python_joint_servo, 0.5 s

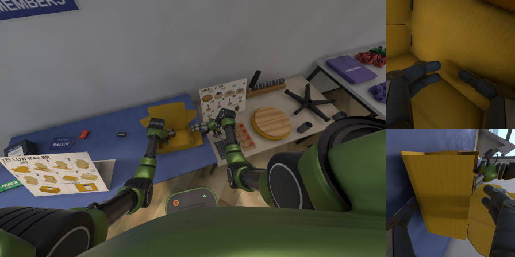R joints 10 7 82 23 -89 -100, 518 -129 84, 5 89 -46, -5 46 89, 111, tips 0 -64 146, 12 64 147, -12 63 147. L joints -16 11 79 -9 -93 -54, 543 54 27, 21 -46 -86, -28 82 -50, 27, tips 0 21 135, 12 -23 137, -12 -24 136. Torso joints 695. Base. Camera 98 -14 903, 48 -10 -87, -20 -98 0
right.servo_j([0.173, 0.127, 1.438, 0.402, -1.559, -1.741])
right.gripper.move(0.111)
right.move_thumb(0.000, -0.064, 0.146)
right.move_index(0.012, 0.064, 0.147)
right.move_middle(-0.012, 0.063, 0.147)
left.servo_j([-0.273, 0.191, 1.373, -0.163, -1.626, -0.943])
left.gripper.move(0.027)
left.move_thumb(0.000, 0.021, 0.135)
left.move_index(0.012, -0.023, 0.137)
left.move_middle(-0.012, -0.024, 0.136)
torso.move(0.695)
base.move(0.000, 0.000, 0.000)

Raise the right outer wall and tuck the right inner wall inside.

right.servo_j([0.112, 0.070, 1.563, 0.385, -1.559, -1.675])
right.gripper.move(0.066)
right.move_thumb(0.000, -0.037, 0.147)
right.move_index(0.012, 0.043, 0.149)
right.move_middle(-0.012, 0.043, 0.149)
left.servo_j([-0.272, 0.193, 1.370, -0.162, -1.624, -0.943])
left.gripper.move(0.062)
left.move_thumb(0.000, 0.041, 0.138)
left.move_index(0.012, -0.038, 0.139)
left.move_middle(-0.012, -0.038, 0.139)
